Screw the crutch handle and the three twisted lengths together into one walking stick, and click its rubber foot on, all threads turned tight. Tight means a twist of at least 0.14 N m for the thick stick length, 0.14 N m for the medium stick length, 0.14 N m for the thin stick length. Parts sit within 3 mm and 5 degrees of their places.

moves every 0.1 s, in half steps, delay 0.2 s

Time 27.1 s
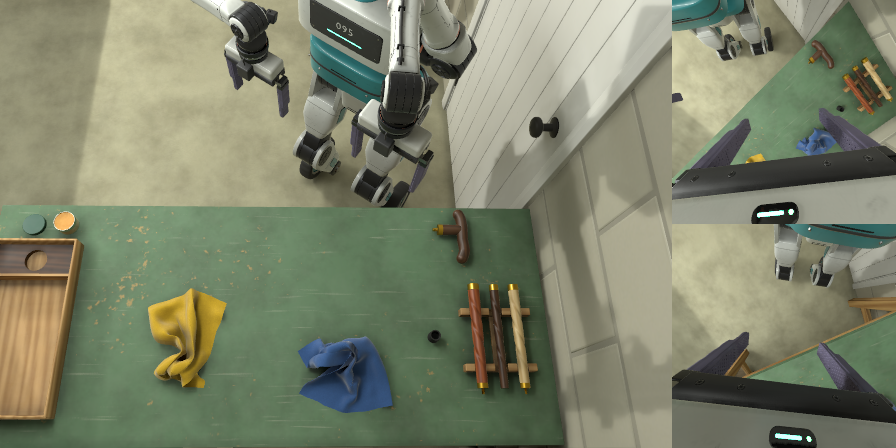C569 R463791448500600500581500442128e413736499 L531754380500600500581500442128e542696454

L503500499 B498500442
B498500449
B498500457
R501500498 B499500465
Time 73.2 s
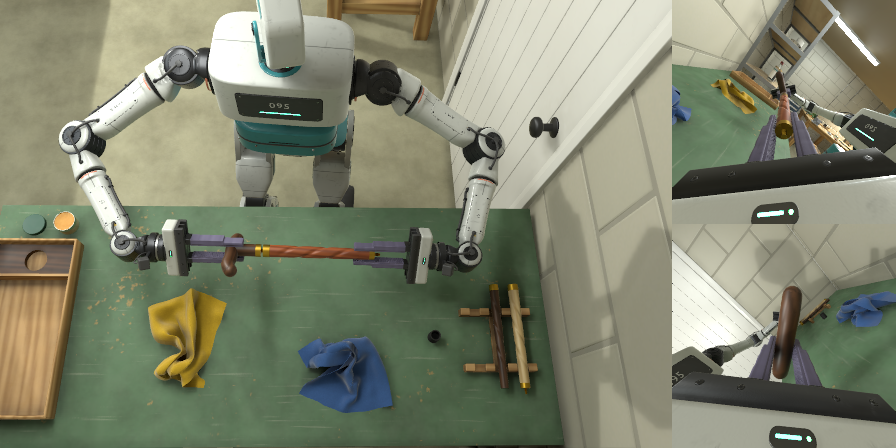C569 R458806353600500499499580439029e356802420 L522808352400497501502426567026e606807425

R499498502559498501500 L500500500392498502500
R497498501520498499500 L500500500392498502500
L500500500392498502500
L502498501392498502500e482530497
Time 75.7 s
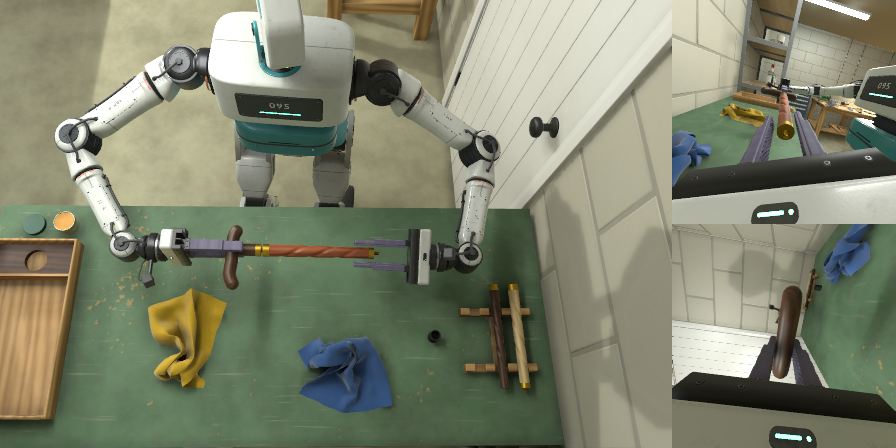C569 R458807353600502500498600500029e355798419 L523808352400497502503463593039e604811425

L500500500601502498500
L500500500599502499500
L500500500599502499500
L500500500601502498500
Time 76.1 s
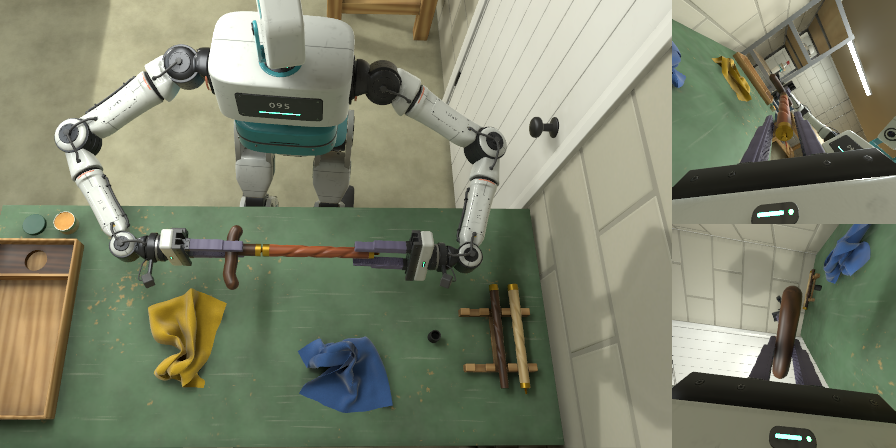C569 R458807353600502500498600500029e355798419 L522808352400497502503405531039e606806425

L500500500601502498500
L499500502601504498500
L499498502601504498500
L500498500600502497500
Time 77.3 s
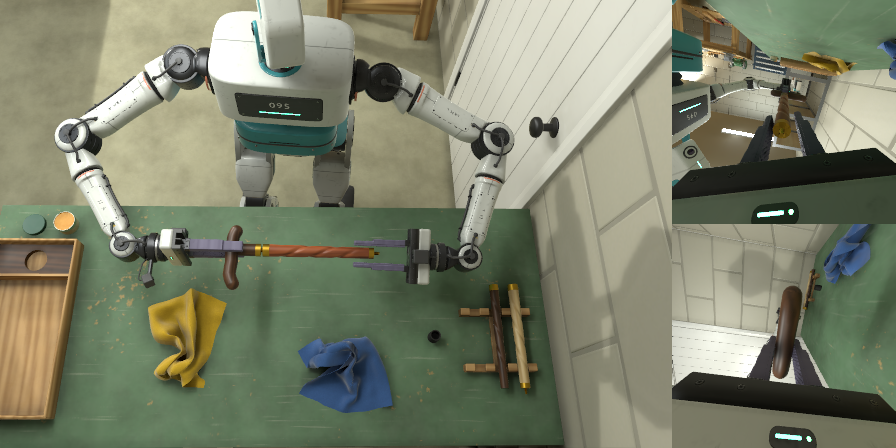C569 R458807353600502500498600500029e355798419 L522808352400497501498542409039e608797423

L500500500599504499493e500486494
L499500502600502497500
L499498502595502498481
L500500500558502501500
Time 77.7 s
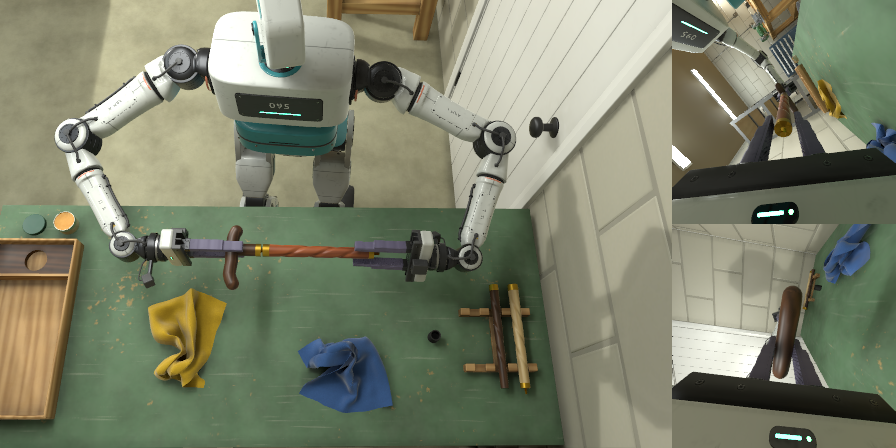C569 R458807353600502500498600500029e355798419 L522808352400497502497593464039e608794422

L500500500511500500500
L500500500457500501500
L500500500416498502500
L500500500399498502500
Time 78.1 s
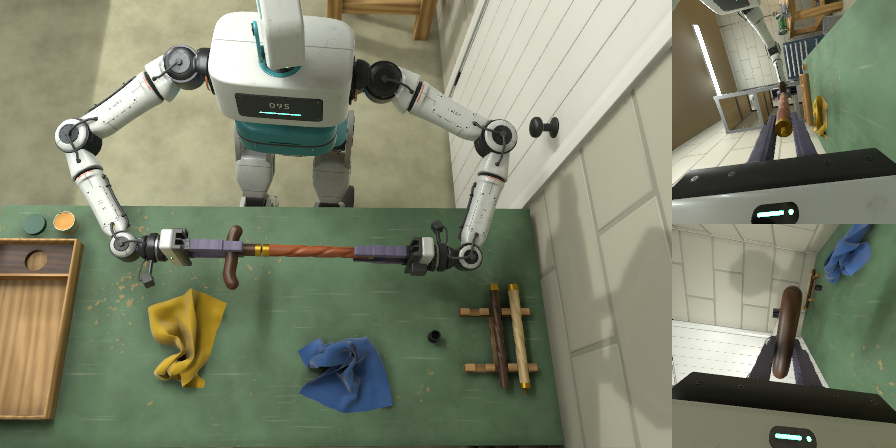C569 R458806353600501501499600500029e355798419 L522808352400498501498600492026e609793422

L500498500394498503500
L499500502394498503500
L499500502394498503500
L499500502394498503500
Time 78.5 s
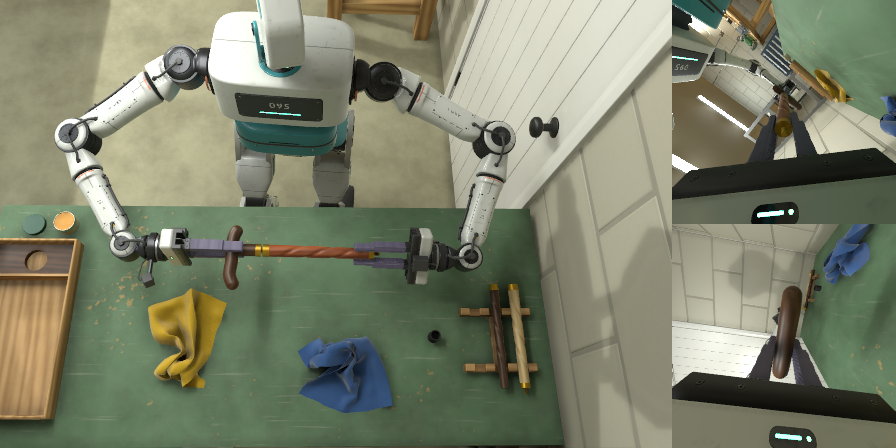C569 R458807353600502500498600500029e355798419 L522808352400498501498566425026e608795423

L500500500396498503500e498506499
L502498501396498503500
L502498501394498503500
L499500502394498503500
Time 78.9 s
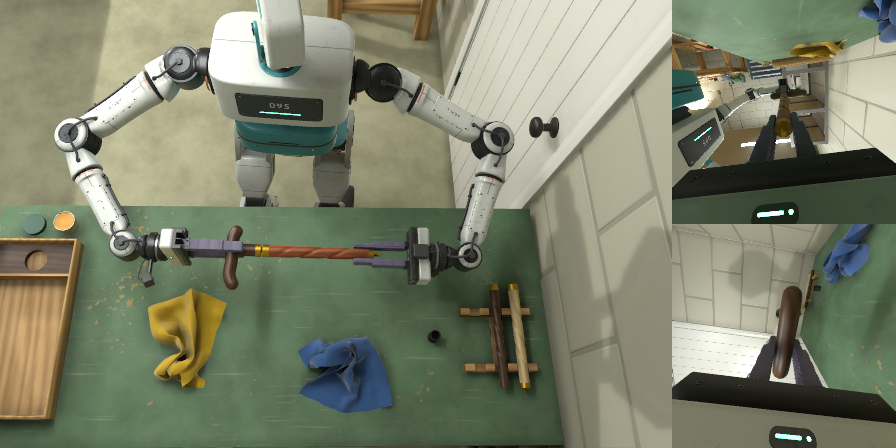C569 R458807353600502500498600500029e355798419 L522808352400498501499502400026e608797423

L500500500394498503500
L500500500394498503500
L502500501395498501500
L502498501395498501500
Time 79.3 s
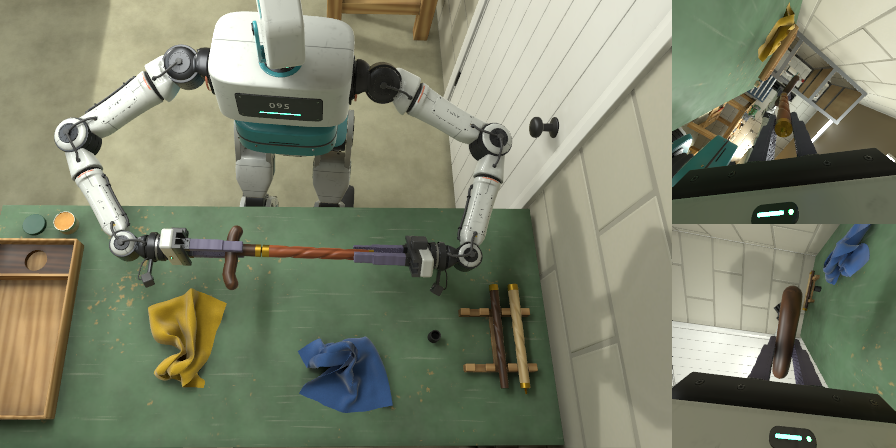C569 R458807353600502499498600500029e355798419 L522808352400498501501423437026e608800424

L502500501395498501500
L500500500394498503500
L500500500397498501500e494516498
Re502494494 L500500500397498501500
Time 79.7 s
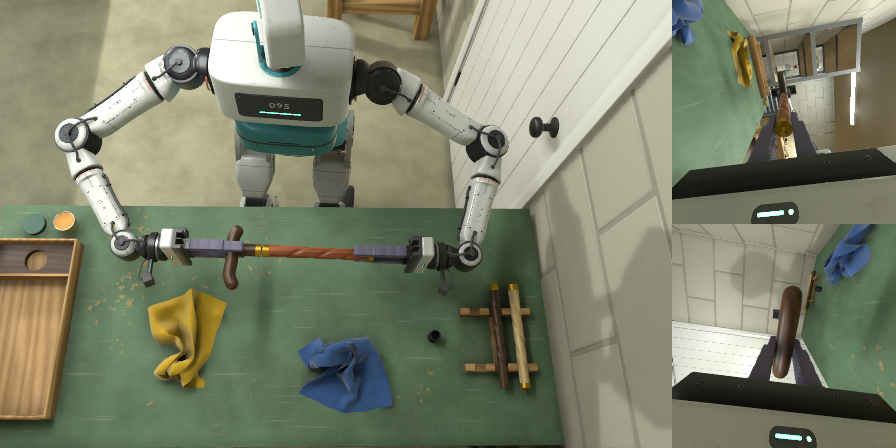C569 R458806353600501499499600500029e355798419 L522808352400498501503401512026e607804425

L502500501395498501500
L502500501394498503500
L500500500401498501514
L500498500438500500500
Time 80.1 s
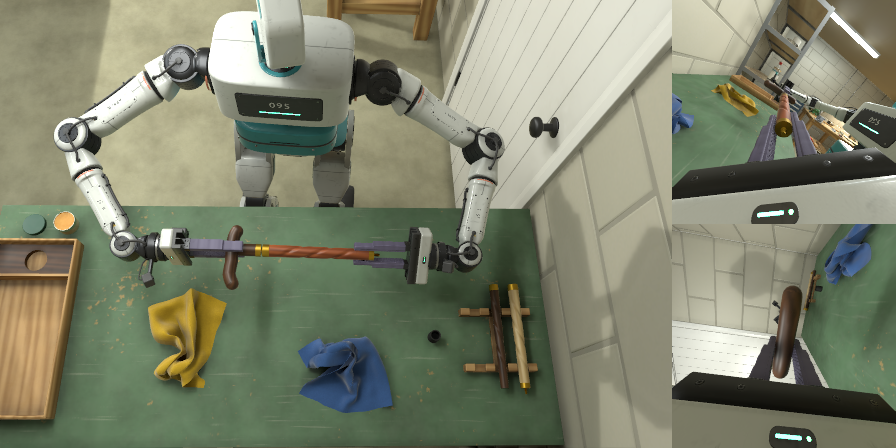C569 R458806353600501500499600500029e355797419 L522808352400497501502439579026e606808425

R499500502500498500500 L502500501478500500500
hold
hold
L500498500
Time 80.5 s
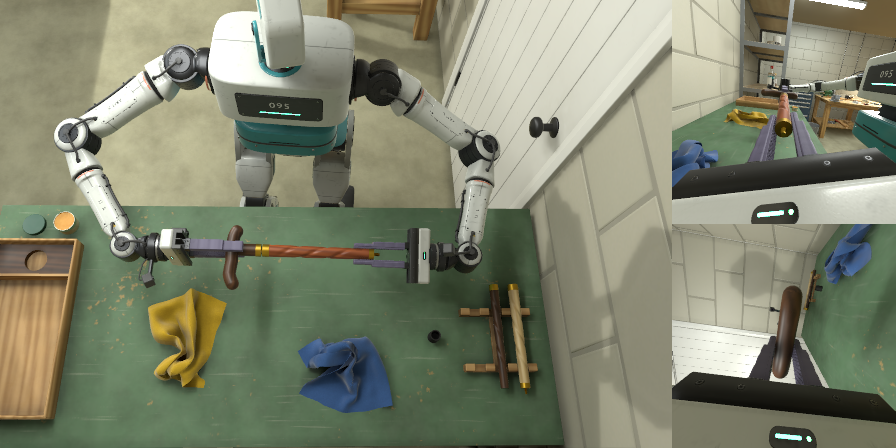C569 R458806353600501500499600500029e355797419 L522809352400497501502473596026e604811425

hold
hold
hold
L499500502545502500500
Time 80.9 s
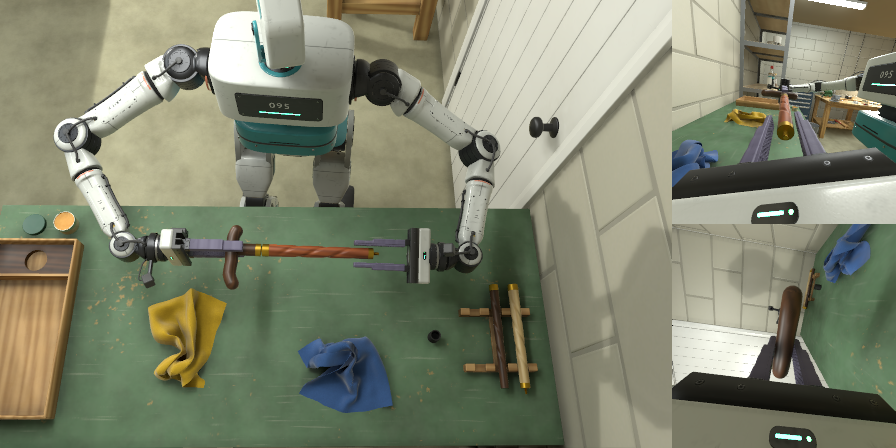C569 R458807353600502501498600500029e355797419 L522808352400497501502473596040e604811425

L499500502589504497500
L500500500604504497500
L500500500605502499500
L502500501605502499500
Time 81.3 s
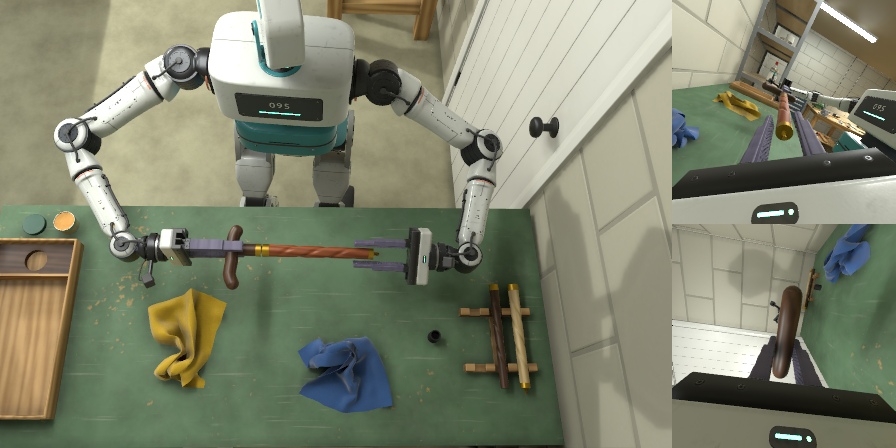C569 R458807353600502501498600500029e355797418 L522808353400498502503435576040e605809425

L502498501606502497500
L500498500606502497500
L500500500604502497500
L500500500603504499500
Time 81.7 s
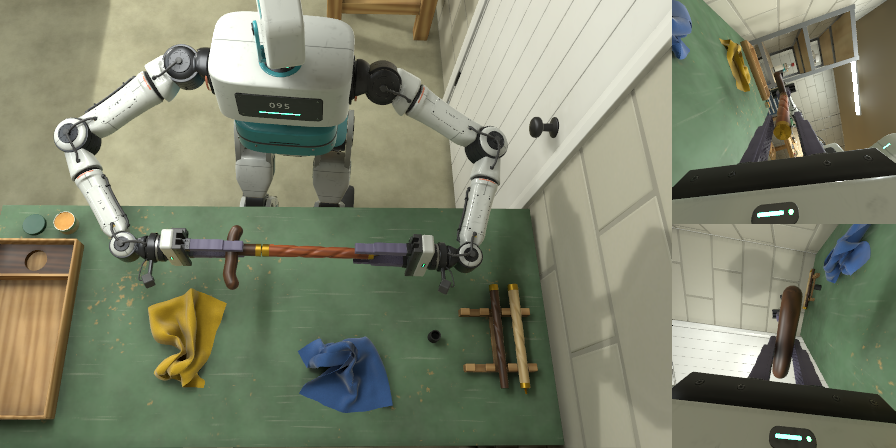C569 R458807353600502501498600500029e355797419 L523808353400497502503401515040e607805425

L500500500605502499500
L500500500606502497500e506476496
L500500500606504497500
L500500500605504499500
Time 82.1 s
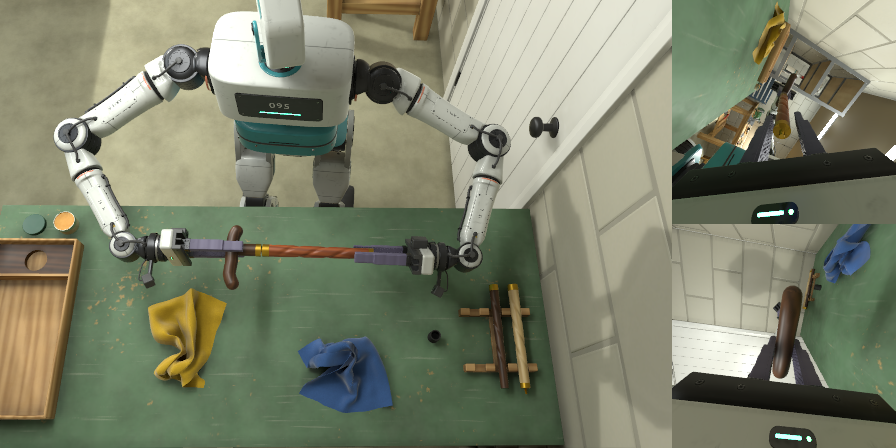C569 R458807353600502501498600500029e355797419 L522808352400497501501427432040e607801424

L500500500603502499500
R500496500 L500500500604502497500
L499498502606504497500
L500498500605504499500
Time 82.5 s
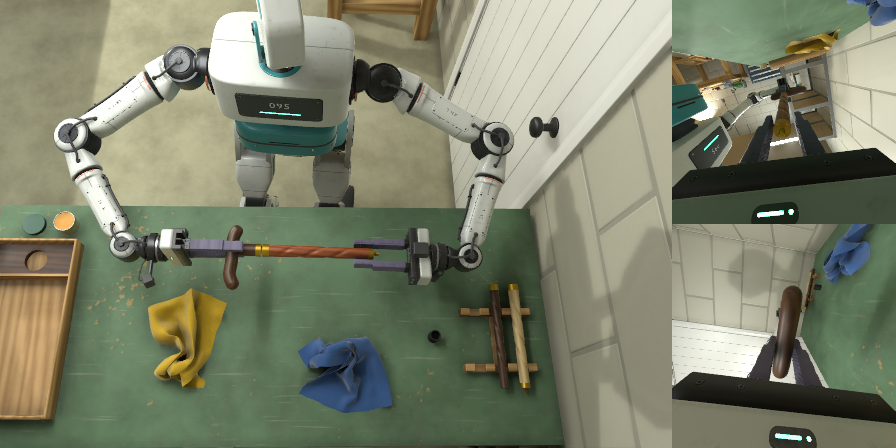C569 R458807353600502501498600500029e355797419 L522808352400497501499498400040e608798423

L500500500605502499500
L500500500606502497500
L500500500606504497493
L500502500603504499500
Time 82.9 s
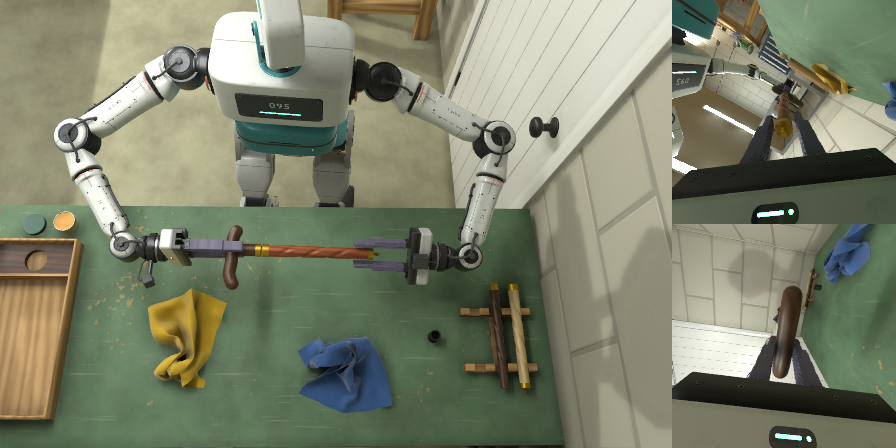C569 R458806353600502501498600500029e355797418 L522808352400497501497571430040e609795423

L499500502597502498480
L500498500560502499500
L500500500513500501500
L500500500457498501500
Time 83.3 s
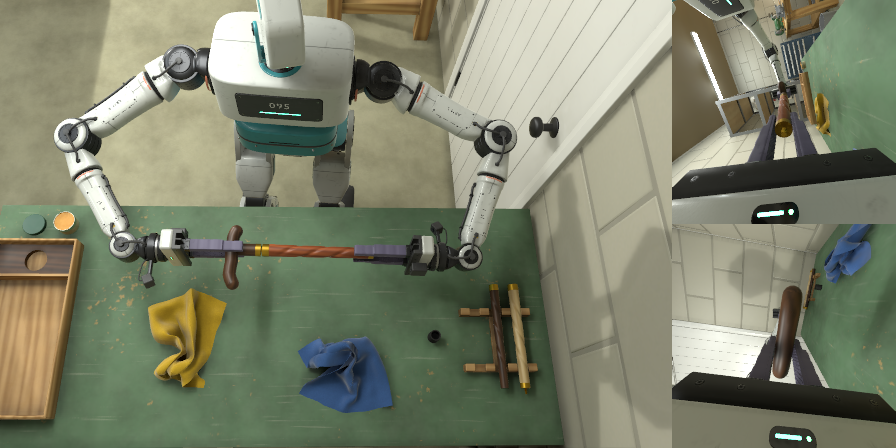C569 R458806353600501501499600500029e355797418 L522808353400498501497600496026e609793422

L500500500414498501500
L500500500397498501500
L499500502394498503500e500504504
L499500502392498502500
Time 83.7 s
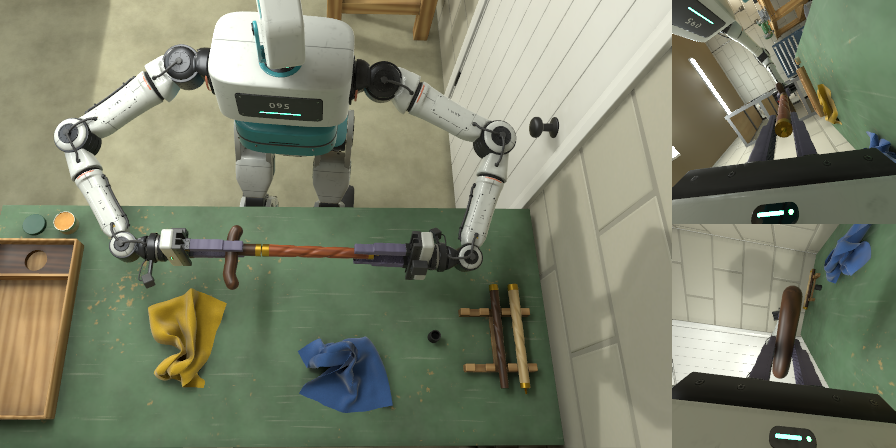C569 R458806353600502501498600500029e355797418 L522808352400498502497590457026e609794422

L500498500392498502500
L500500500394498503500
L500500500394498503500
L499500502392498502500
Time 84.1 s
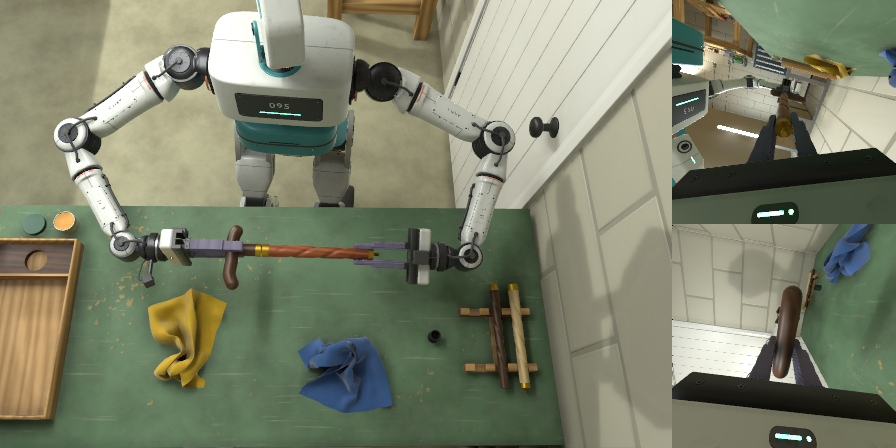C569 R458807353600502500498600500029e355797419 L522808352400498501498540408026e608796423

L501498503392498502500
L501500503394498503500
L502500501394500503500
L500500500392500502500e496512499
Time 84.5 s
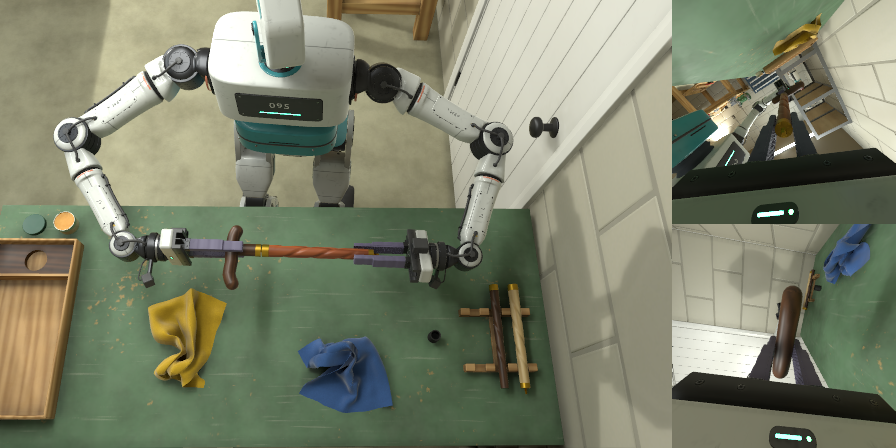C569 R458806353600502500498600500029e355797419 L522808352400498501501451413026e608799424

L500500500392498502500
L499498502392498502500
L502498501392500502500
L502500501394500503500
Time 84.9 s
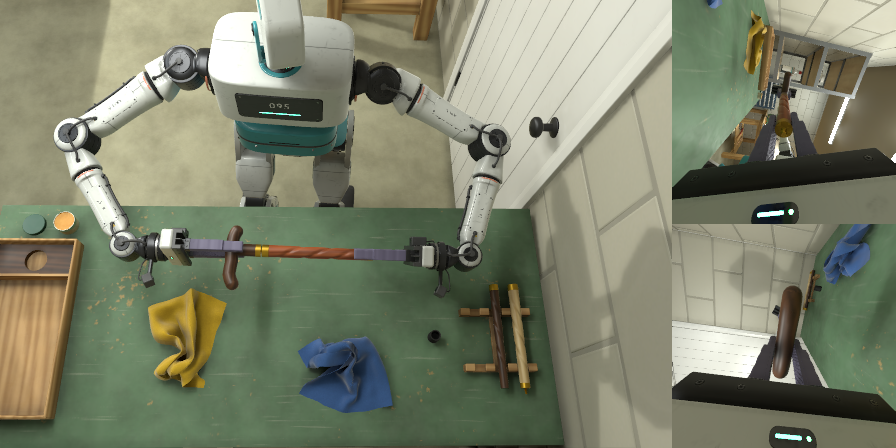C569 R458806353600502500498600500029e355797419 L522808352400498501502403476026e608802424

L502502501394498503500
L501500503392498502500
L500498500392498502500e493516502
L500500500395498501500
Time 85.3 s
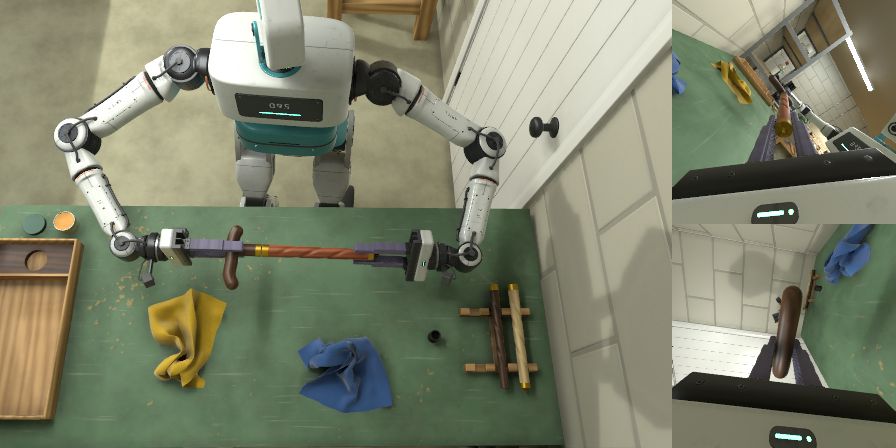C569 R458806353600501500499600500029e355797419 L522808352400497501503411545026e606806425

L502500501401498501513
L502500501438500500500
L500498500478500500500
hold
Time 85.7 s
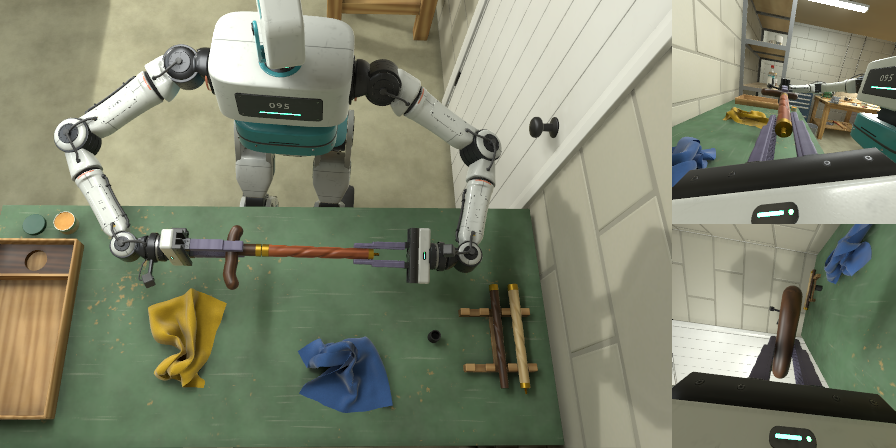C569 R458806353600501500499600500029e355797419 L522808352400497501502475597026e605810426

hold
hold
hold
hold
L500500500545502500500
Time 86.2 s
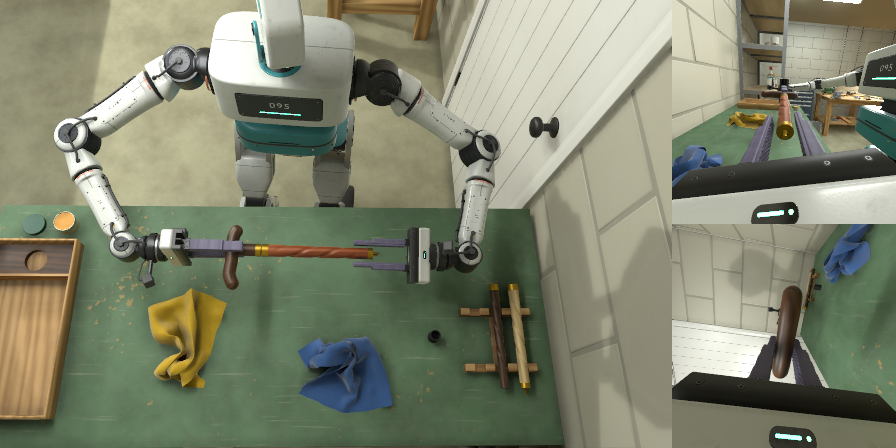C569 R458807353600502501498600500029e355797418 L522808352400497501502479598039e604811425

L500500500591504498500
R500498500 L502500501606502497500
L500500500606502497500
L500500500605502499500
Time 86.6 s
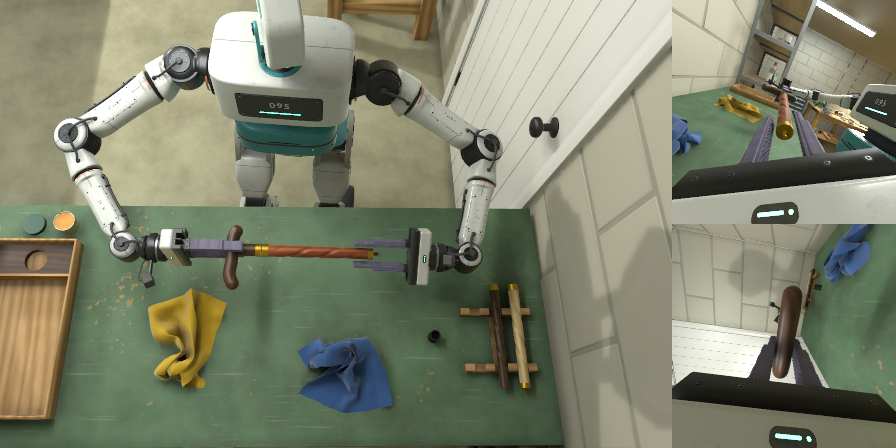C569 R458806353600502501498600500029e355797418 L522808352400498502503439580039e605809425

L500500500608502498500
L499500502608502498500
L500500500606502497500
L500500500606504497500
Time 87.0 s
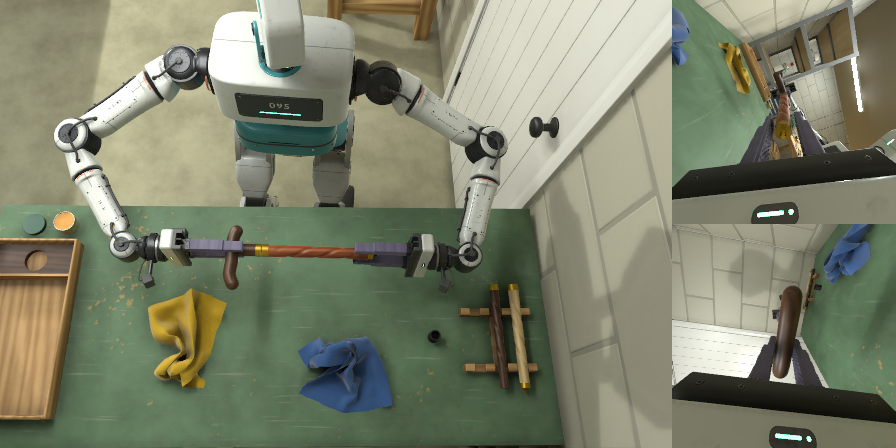C569 R458807353600502501498600500029e355797418 L522808352400497501503402520039e607805425

L500500500607504500500
L500500500608502498500
L502500501606502497500
L501498503606502497500
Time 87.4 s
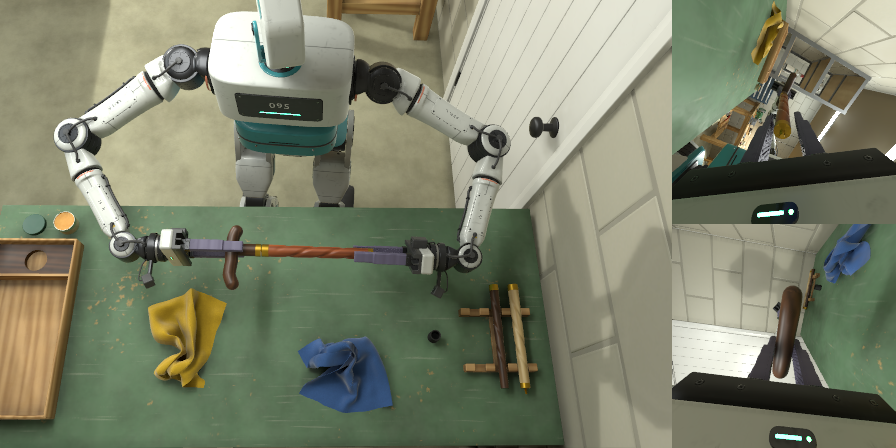C569 R458807353600502501498600500029e355797418 L522808352400497502501425434039e607801424

L499500502608504498500e503482497
L500500500608504498500
L501500498606502497500
L500500500606502497500
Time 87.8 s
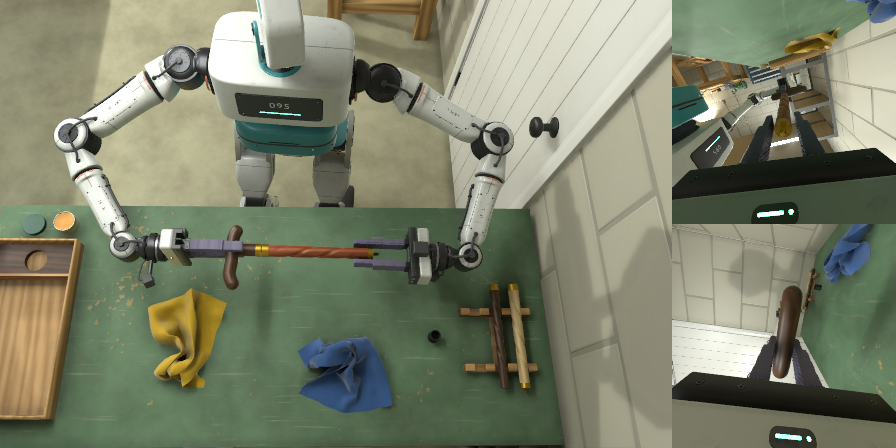C569 R458807353600502501498600500029e355797418 L522808353400497502498497400039e608798424

L499500502605504499500
L500500500607504500500
L500500500608502498494
L500500500606502497500
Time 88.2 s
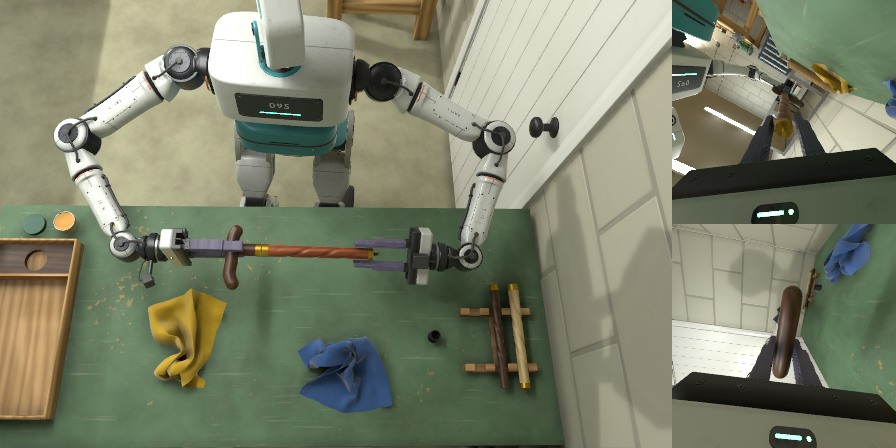C569 R458806353600502501498600500029e355797418 L523808353400497501497562422039e609795423

L500500500599504499481
L500500500560502499500
L499500502513500499500
L499498502460500500500
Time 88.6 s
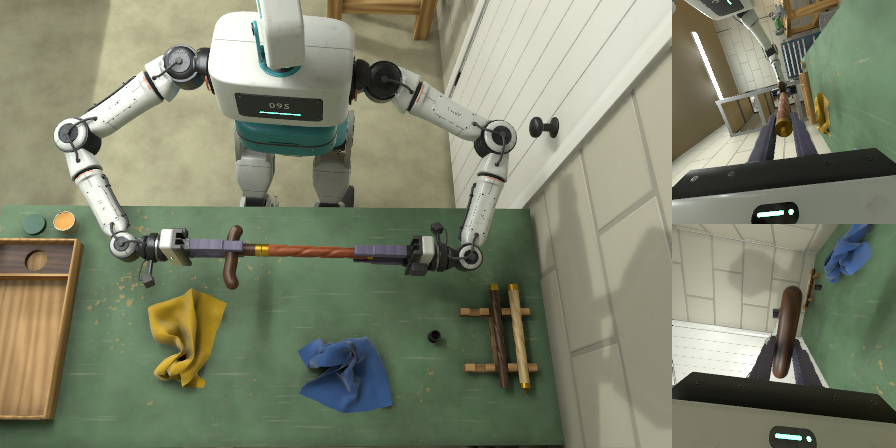C569 R458806353600502501498600500029e355797418 L523808352400497501497600496026e609793422

L500500500418498501500
L500500500403498502500e499502497
L500500500400498503500
L499498502399498502500
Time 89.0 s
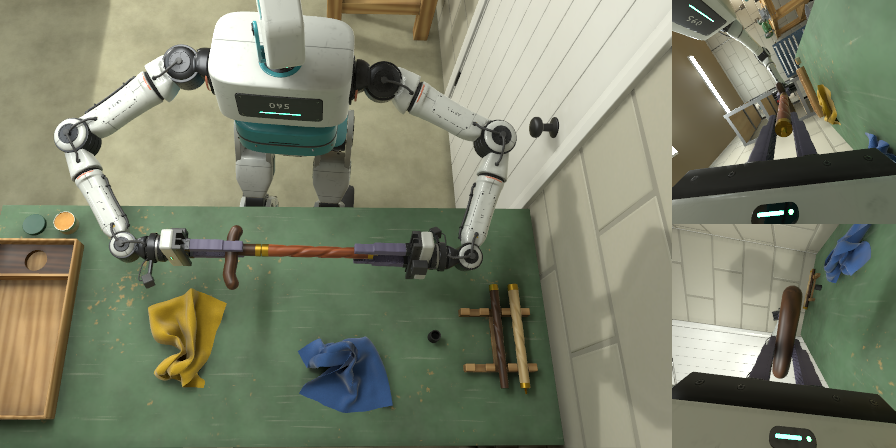C569 R458807353600502501498600500029e355797418 L522808352400498501497591459026e609794423

L499500502399498502500
L500500500399498502500
L500500500400498503500
L499500502400498503500
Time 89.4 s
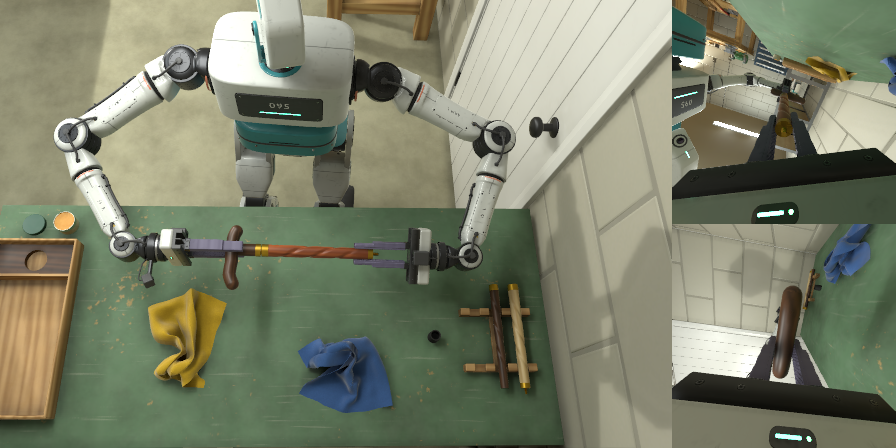C569 R458807353600502501498600500029e355797419 L522808352400498501498537407026e609795423

L499498502399498502500
L500498500399498502500
L500500500400500503500
L502500501400500503500
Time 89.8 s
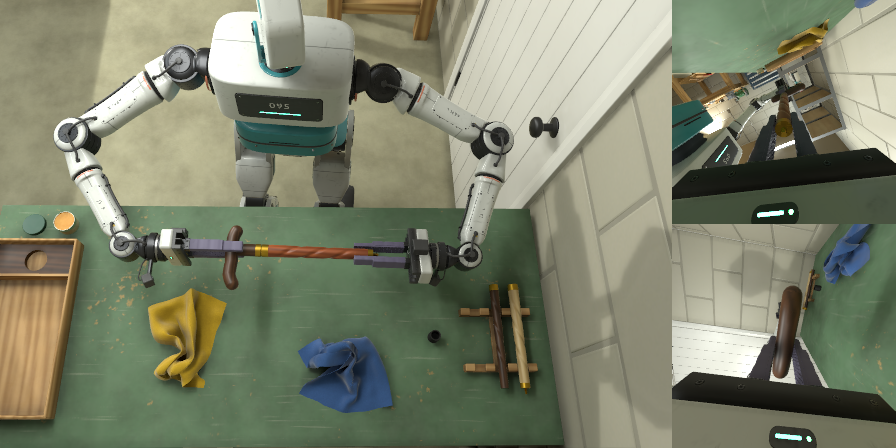C569 R458806353600502500498600500029e355797419 L522808352400498501500462408026e608798424

L501500503399498502500
L499500502399498502500
L500500500399498502500e496510499
L500500500401498501500
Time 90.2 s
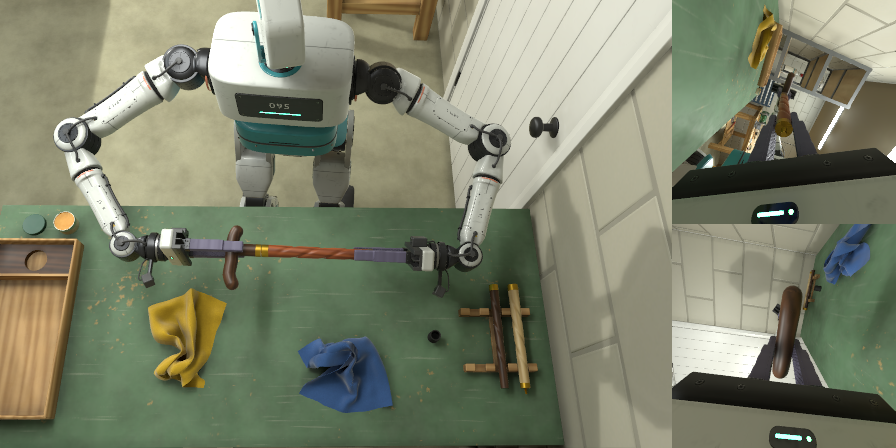C569 R458806353600502500498600500029e355797419 L522808352400497501502408460026e608801424

L502498501401498501500
L502500501399498502500
L500500500399498502500
L500500500399498500500
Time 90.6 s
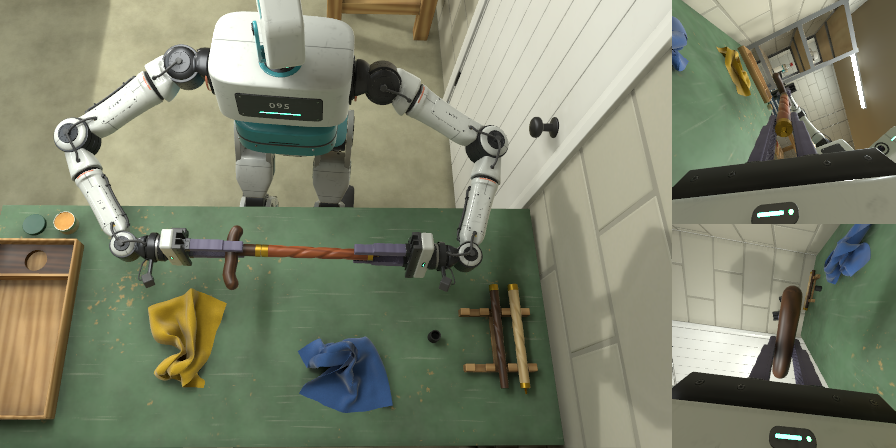C569 R458806353600501500499600500029e355797419 L522808352400497501503406535026e607804425

L500498500399498500500
L500500500399498500500
L502500501408498501513
L502500501442500501500
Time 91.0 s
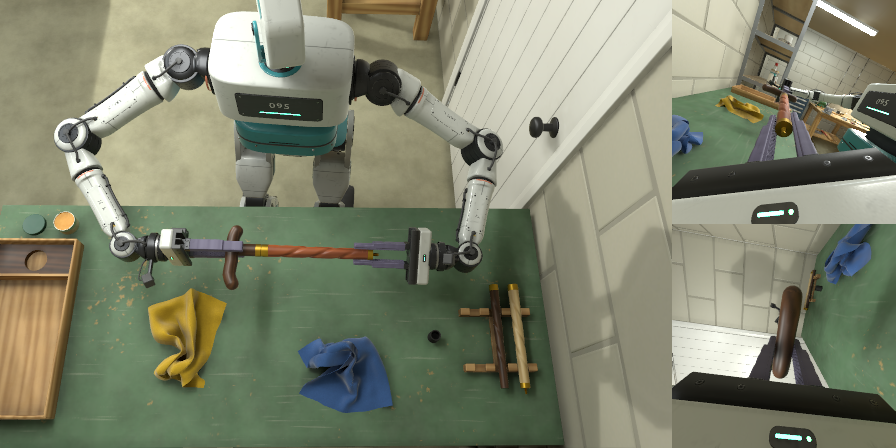C569 R458806353600501500499600500029e355797419 L522808352400498501502457590026e605809425

hold
hold
L499500502500500500500
hold
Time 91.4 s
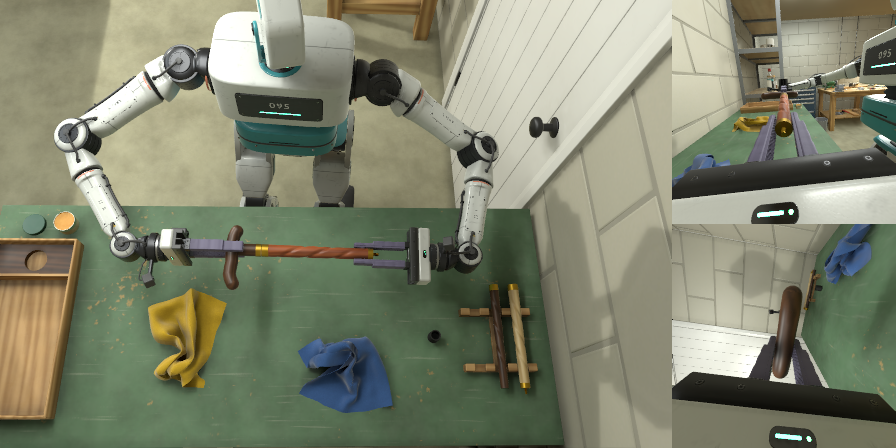C569 R458807353600501500499600500029e355797419 L522808352400497501501491600038e604813425

hold
hold
hold
L500500500543502499500e508482497
L500500500586504499500
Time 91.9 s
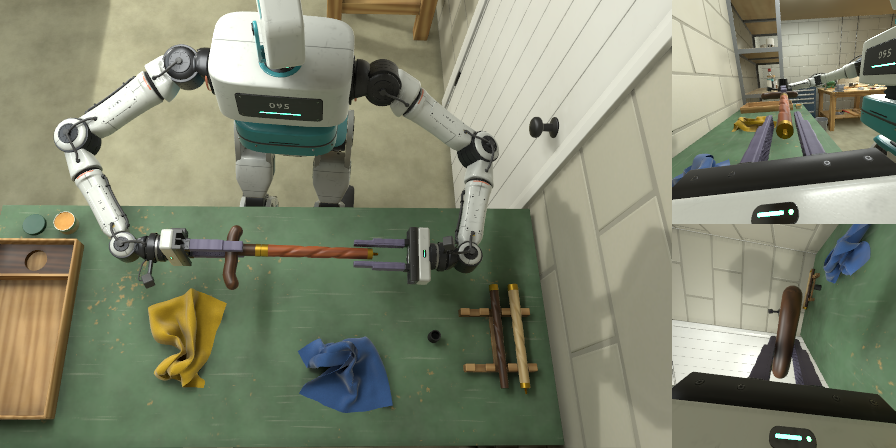C569 R458807353600502501498600500029e355797418 L522808352400497501501491600039e604813426

L500498500599502499500
L500498500600502497500
L502500501601502498500
L502500501601502498500
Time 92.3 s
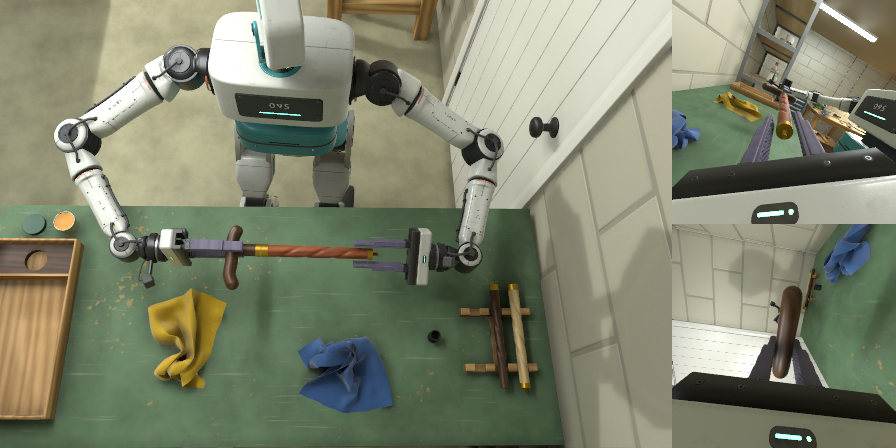C569 R458807353600502501498600500029e355797418 L522808352400497501503436577039e605808425

L499500502599502499500
L500500500599502499500
L500500500601504498500
L500498500601504498500
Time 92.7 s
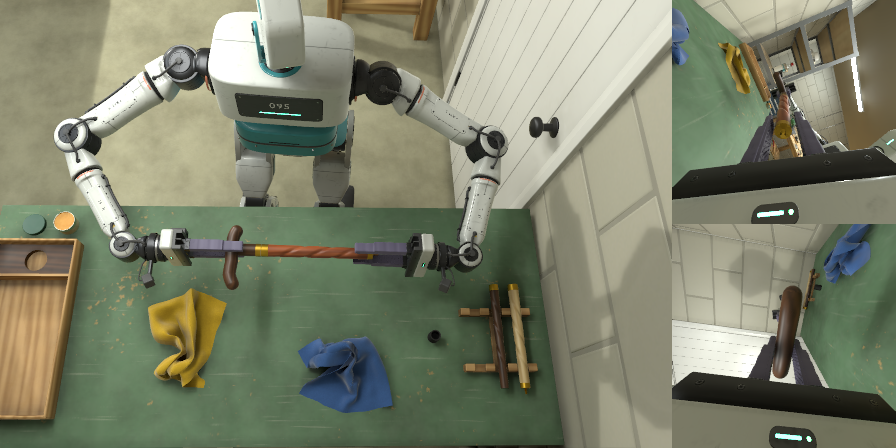C569 R458806353600502501498600500029e355797418 L522808353400497501503401511039e607804425

L500500500600502497500
L500500500600502497500
L500500500601502498500
L500500500601502500500
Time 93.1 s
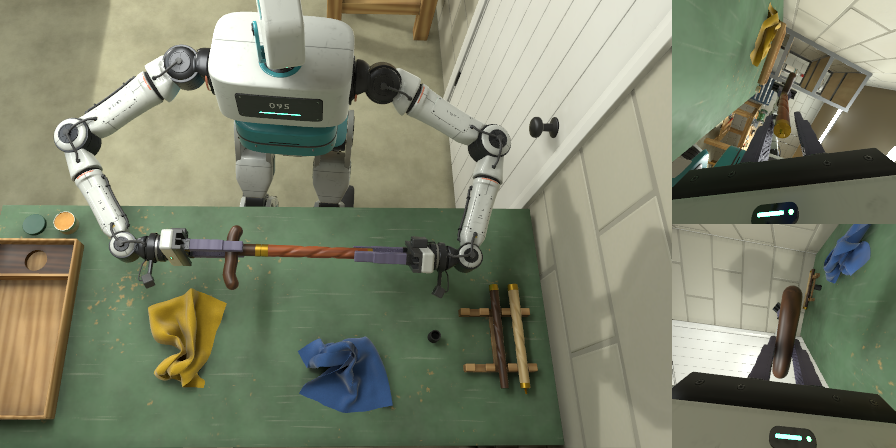C569 R458807353600502501498600500029e355797418 L522808352400497502501416446039e608801424

L499500502599502499500
L499500502600504497500e503480497
L500500500601504498500
L501500498601502498500
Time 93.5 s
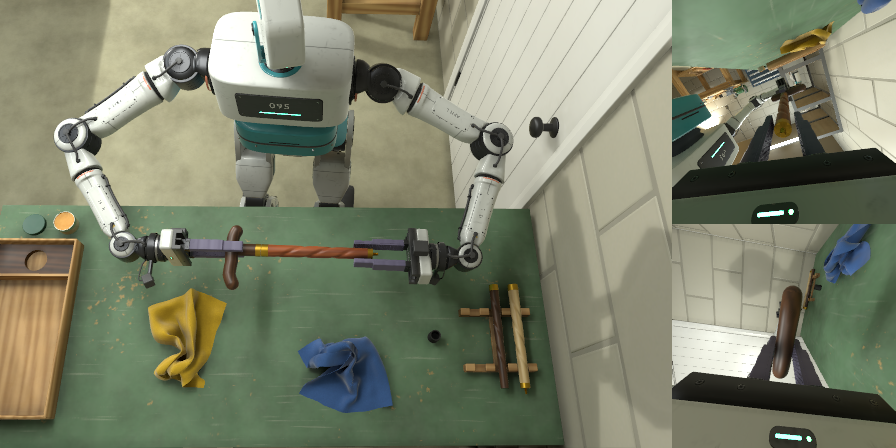C569 R458807353600502501498600500029e355797418 L522808353400497501499486401039e608799424

L500500500600502497500
L499498502599502499500
L500500500601502500500
L500500500601504500493
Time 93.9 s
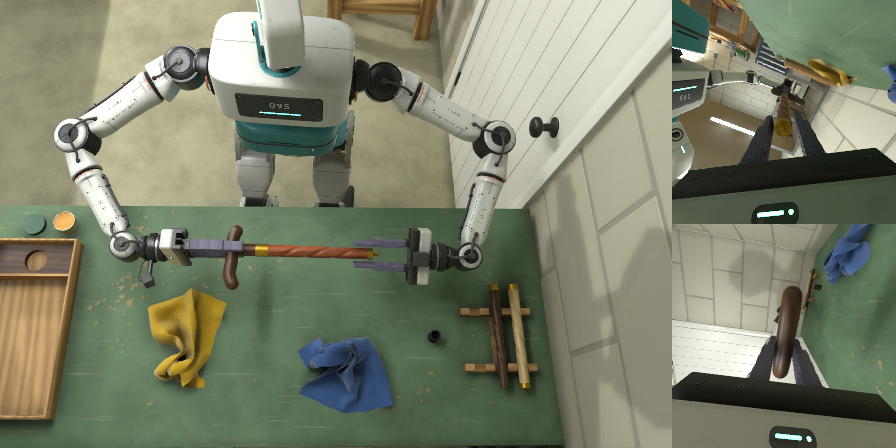C569 R458807353600502501498600500029e355797418 L522808352400498501498551414039e609795423

L500500500599504499500
L500500500592502499481
L502500501558502499500
L500500500513502499500
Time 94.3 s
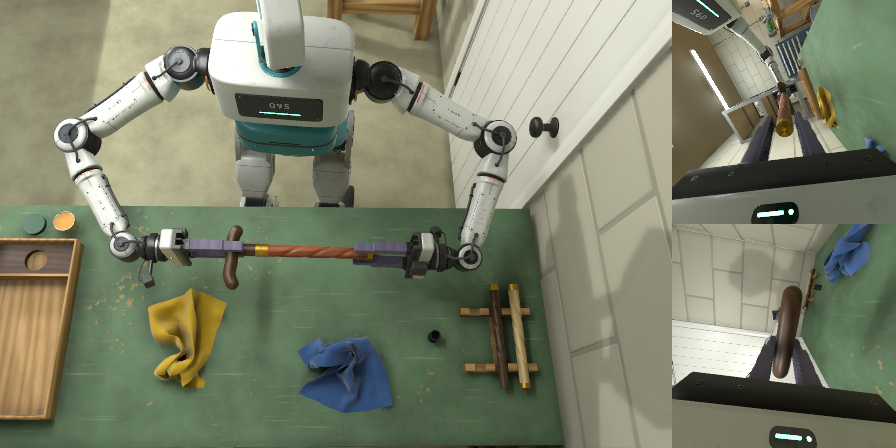C569 R458807353600502501498600500029e355797418 L522808352400497501497598482039e609794422

L499500502460500500500
R500498500507500498500 L499500502418498501500
R500498500543500499500 L500500500400498503500
R500498500582502499500 L500500500399498502500
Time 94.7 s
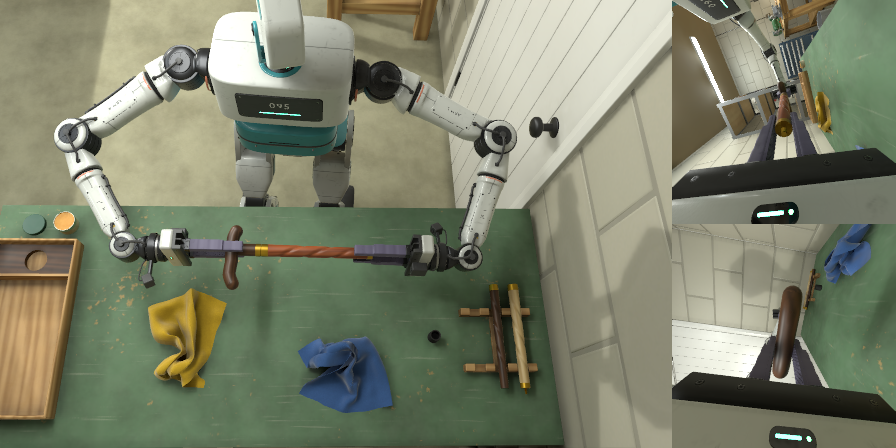C569 R458807353600502501498600501029e355797419 L522808352400498501497597477026e609793422

R499498502599500499500 L500498500399498502500e499504502
R499498502601500498500 L499498502399498502500
R499498502601500498500 L500498500399498502500
R500500500601500500500 L502500501400498503500
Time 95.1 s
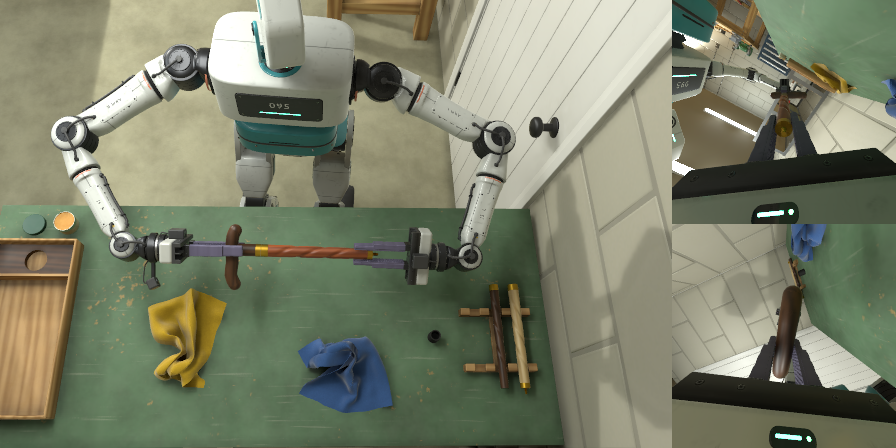C569 R458806353600502500498587550029e355794418 L522808352400498501497562421026e609795423

R500500500601500500500e501470492 L502500501400498503500
R499500502603498501500 L502498501399498502500
R499498502603498501500 L499498502399498502500
R499500502594498501500 L500498500407500503500
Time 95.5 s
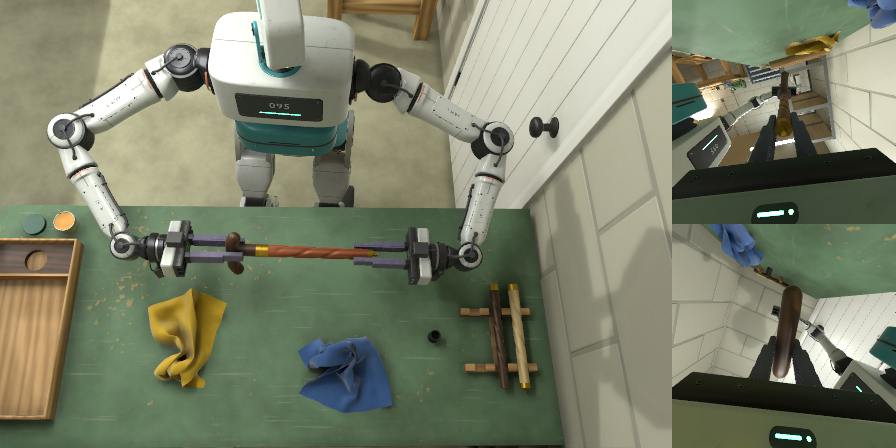C569 R458806353600501500500527596029e354789417 L522808352400498501499490401026e608798424

R500500504558498501500 L502498501442500501500
R500500504522496500500 L502500501478500500500
L500500500496500500500
R499498502
